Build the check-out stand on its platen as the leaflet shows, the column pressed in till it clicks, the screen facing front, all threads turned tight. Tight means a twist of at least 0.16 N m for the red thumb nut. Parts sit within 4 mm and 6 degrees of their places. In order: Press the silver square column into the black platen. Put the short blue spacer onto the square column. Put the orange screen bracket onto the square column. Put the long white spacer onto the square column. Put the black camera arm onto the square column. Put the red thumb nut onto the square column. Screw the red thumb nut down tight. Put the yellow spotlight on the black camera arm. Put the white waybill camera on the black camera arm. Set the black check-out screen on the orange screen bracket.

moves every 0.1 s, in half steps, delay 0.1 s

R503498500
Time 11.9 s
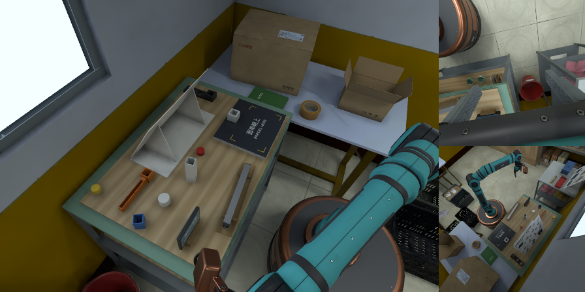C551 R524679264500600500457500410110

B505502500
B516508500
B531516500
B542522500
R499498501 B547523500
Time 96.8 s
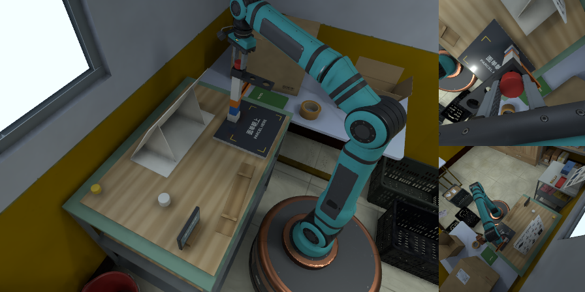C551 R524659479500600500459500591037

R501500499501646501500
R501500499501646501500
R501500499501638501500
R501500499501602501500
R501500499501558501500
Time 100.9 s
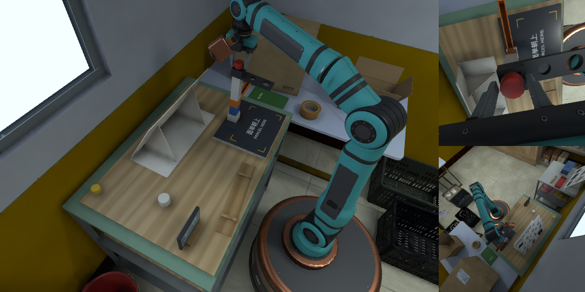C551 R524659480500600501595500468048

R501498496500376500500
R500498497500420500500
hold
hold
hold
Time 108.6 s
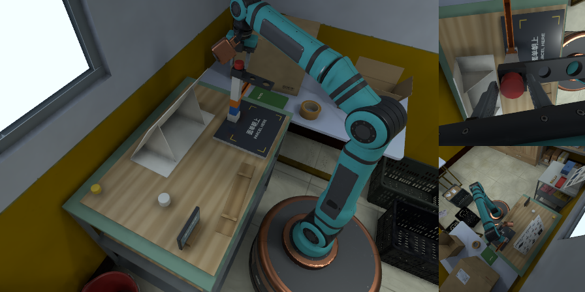C551 R524660480500600501598500478048

R501496496500376500500
R501498496501420499500
hold
hold
hold
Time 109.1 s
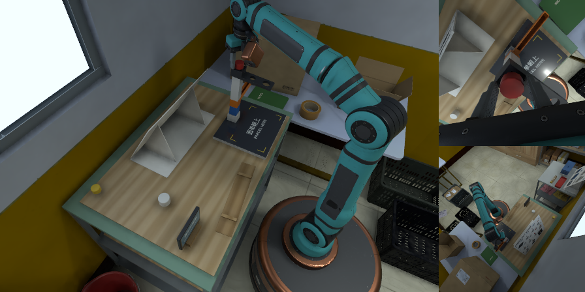C551 R524660479500600501591500542048

hold
R503496497500500500481
hold
hold
hold
R500498497500508500500
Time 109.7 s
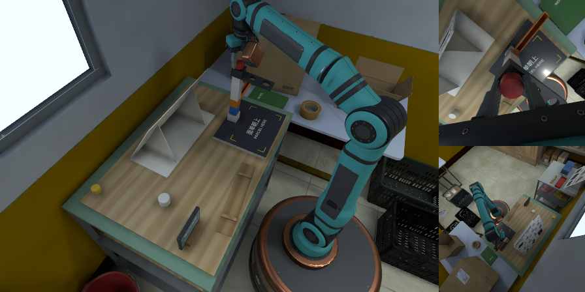C551 R524660480500600501590500543037

R500498497500546500500
R500498497500590500500
R501498499499626501500
R501498499500642503500
R501498499500648503500
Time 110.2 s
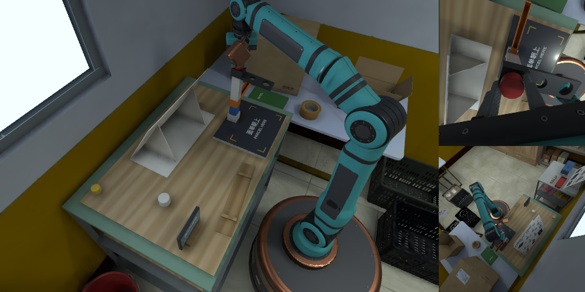C551 R524660480500600500599500486037

R500498497501648501500
R500498497501648501500
R500498497501648501500
R500498497501648501500
R500498497501648501500
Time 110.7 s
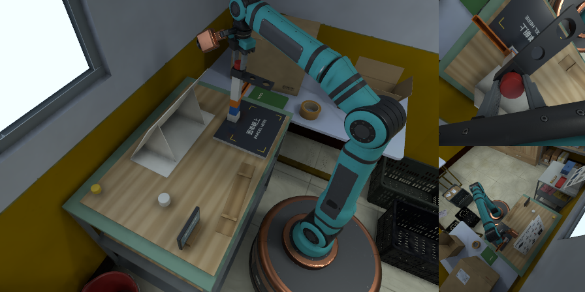C551 R524660479501600500539499408037

R500498497503648503500
R500498497503650503500
R500498497503650503500
R501498499501650501500
R501498499503648500500
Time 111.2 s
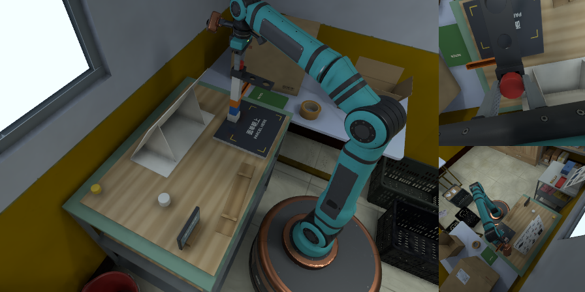C551 R524660479500600500449500414037

R501498499503648500500
R501498499503648500500
R501498499503648500500
R501498499501648499500
R501498499500648500500
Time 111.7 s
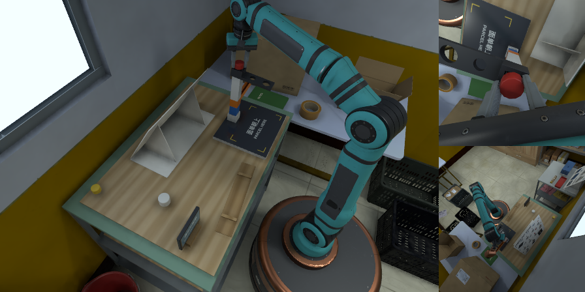C551 R524660479500600500401500511037

R501498499500648500500
R501498499500648500500
R501498499500648500500
R501498499500648500500
R501498499500650500500
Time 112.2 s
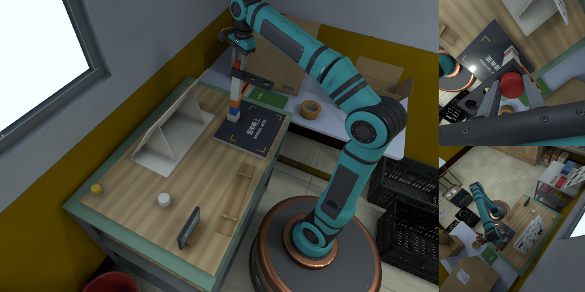C551 R524660479500600500458499591037

R501498499500650500500
R501498499500648500500
R501498499500640500500
R501498499500602500500
R501498499500558500500
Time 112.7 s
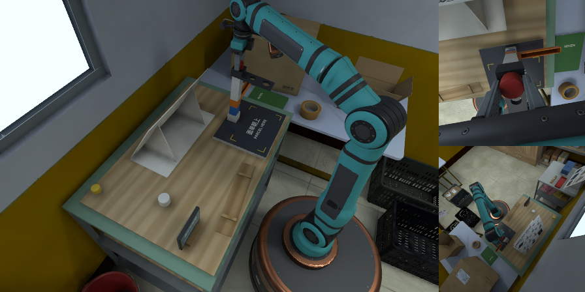C551 R524660479500600500552499585037

hold
hold
hold
hold
R501498499501500501511
hold
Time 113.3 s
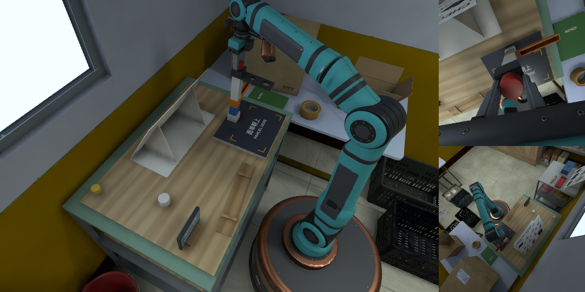C551 R524660480500600500560500580037

hold
R501496496500500500500
R501496496500476500500
R501496496500432500500
R500498497500388500500
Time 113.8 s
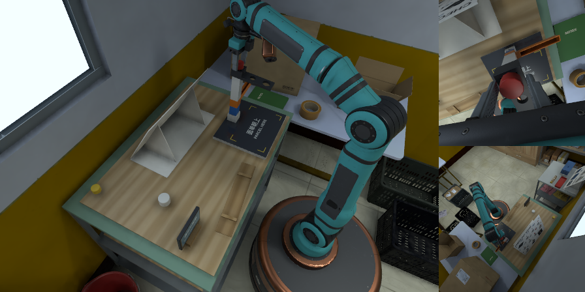C551 R524660480500600500556500583048

R500498497500364500500
R500498497501354499500
R501496499501352499500
R503496497501352499500
R503496497501352499500
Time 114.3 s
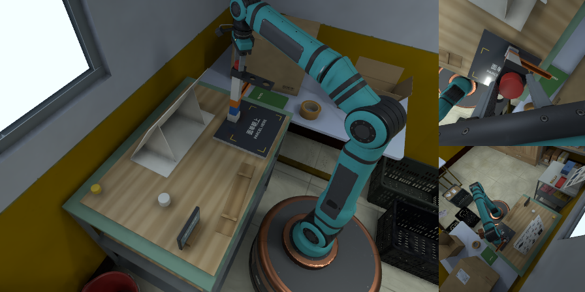C551 R524660480500600500456500590048

R501498496501352499500
R501498496501352501500
R501498496501352501500
R501498499501352501500
R501496499500350500500
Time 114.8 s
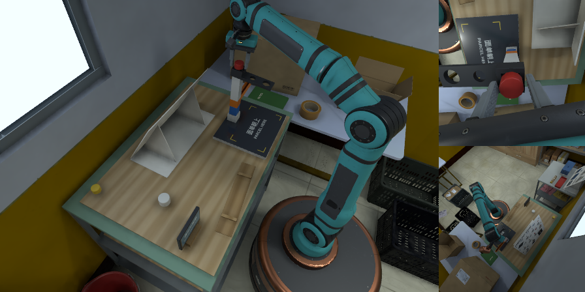C551 R524660479500600500402500519048

R500498497500350500500
R500498497500352500500
R501498496501352501500
R503496497501352501500
R503496497500352500500
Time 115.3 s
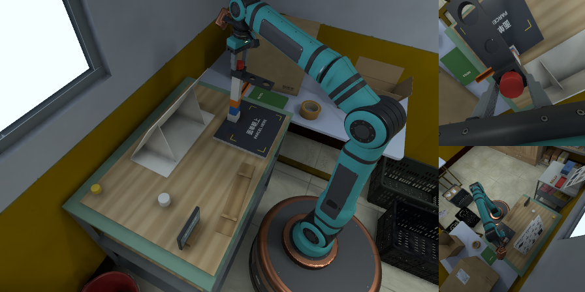C551 R524660479500600500442501418048

R501496499500352500500
R500498497500352500500
R500498497500352500500
R501498496500352500500
R501496499499352499500
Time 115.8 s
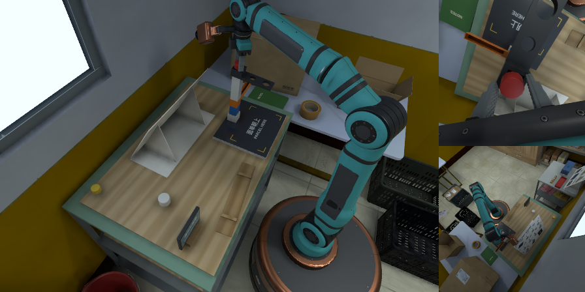C551 R524660479500600501531501405048

R501498499499352499500
R501498499499352499500
R500498497499352499500
R501496496499352499500
R500496497500352500500
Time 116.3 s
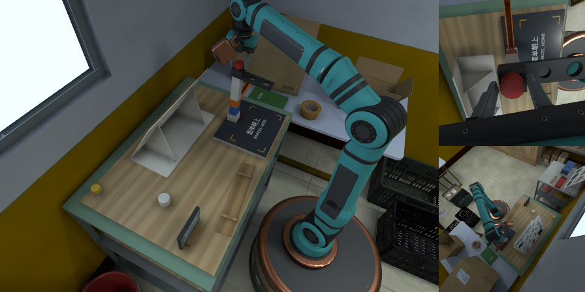C551 R524660480500600501599500488048

R501498499500376500500
R503498497501420499500
hold
hold
R500496497500498500500
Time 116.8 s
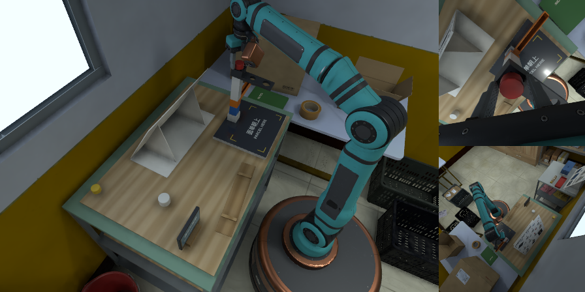C551 R524660479500600501590500543048

hold
hold
R501498499500500500481
hold
hold
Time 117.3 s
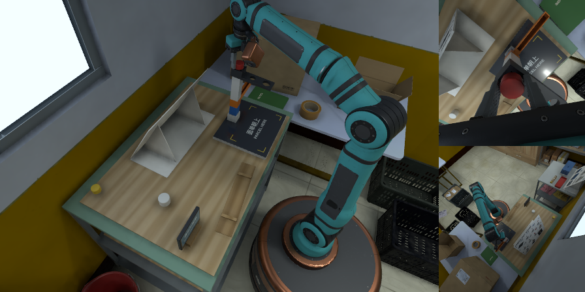C551 R524660480500600501590500543037

R501498496
R501498496500508500500
R501498496500546500500
R501498496500590500500
R501498496500626500500
R501498496500642500500
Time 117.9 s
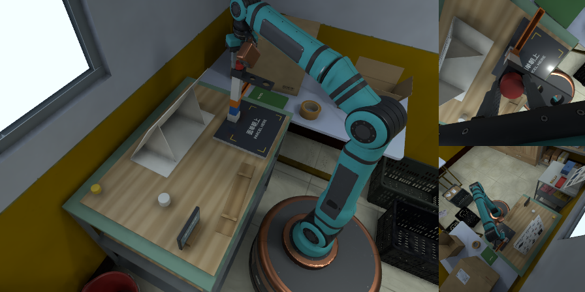C551 R524660480500600501597500524037

R500498497499648501500
R500498497499648501500
R500498497500648503500
R500498497501648501500
R500498497501650501500
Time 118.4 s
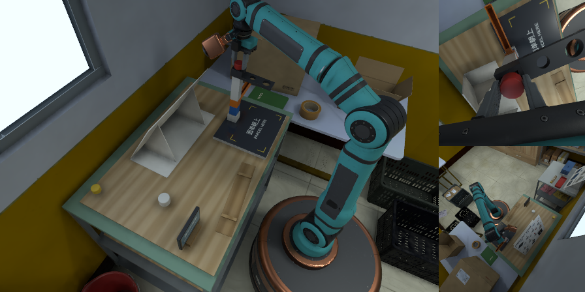C551 R524660480500600500565500424037

R500498497501650501500
R500498497501648501500
R500498497501648501500
R500498497501648501500
R499498499501648501500
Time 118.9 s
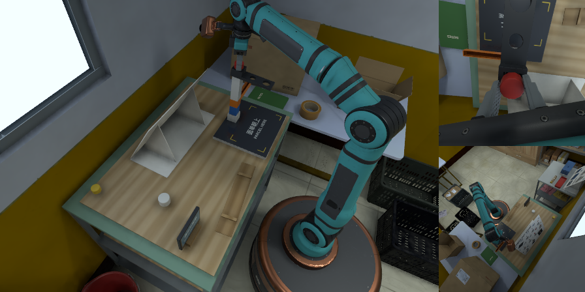C551 R524660479501600500478500403037

R499498499501648501500
R499498499501648501500
R500498500501650501500
R500498500503650500500
R500498500503650500500
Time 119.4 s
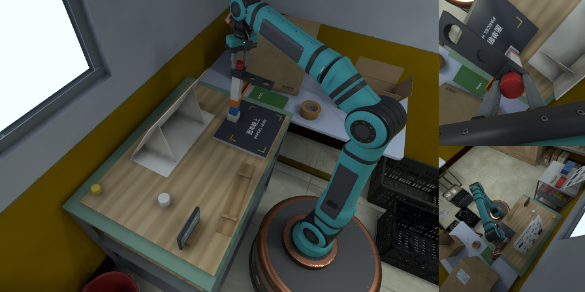C551 R524660479500600500402500480037

R500498500503648500500
R501498499501648501500
R501498499501648501500
R501498499500648500500
R501498499500648500500
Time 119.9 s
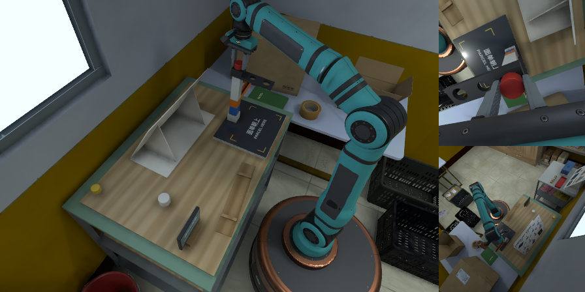C551 R524660479500600500433500574037

R501498499500648500500
R501498499501650501500
R501498499501650501500
R501498499501642501500
R501498499501602501500
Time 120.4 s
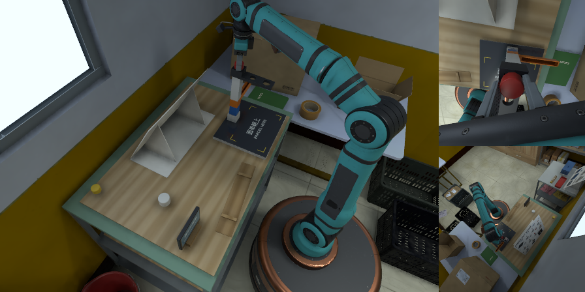C551 R523660479500600500519500598037

hold
R501498499500522500500
hold
hold
hold
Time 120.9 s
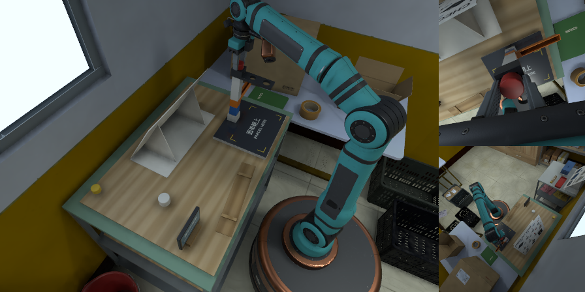C551 R523660480500600500560500580037

hold
R503498497500500500511
hold
hold
hold
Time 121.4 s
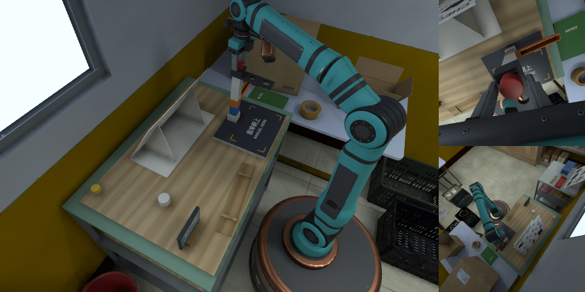C551 R524660480500600500561500580048

R500498497501474501500
R500498497501430501500
R500496497501388499500
R500496497501364499500
R500496497501354499500
R503498497500352500500
